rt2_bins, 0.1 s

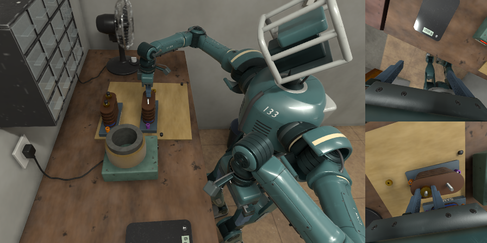R 415 -379 1046, 1 0 -100, 26 96 0, 26. L 329 248 1178, 0 -1 -100, 0 -100 1, 110. Base. Camera 562 462 1747, -25 -64 -72, -95 30 6

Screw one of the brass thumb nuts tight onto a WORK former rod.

0 128 128 128 128 128 89 255 128 128 128 128 128 128 0 128 128 128
